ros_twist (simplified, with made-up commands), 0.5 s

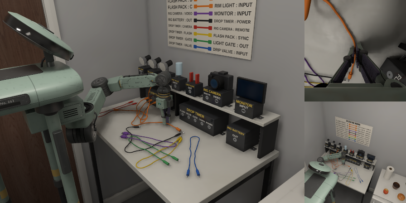R 684 7 20, 0 0 -100, 96 27 0, 3. Base. Camera -27 -970 630, 50 78 -37, 83 -56 -6

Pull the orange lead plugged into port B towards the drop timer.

twist: {linear: {x: 0.000, y: 0.000, z: 0.000}, angular: {x: 0.00, y: 0.00, z: 0.00}}
gripper: {position: 0.025}
cmd_vel: {linear: {x: 0.000, y: 0.000}, angular: {z: 0.000}}
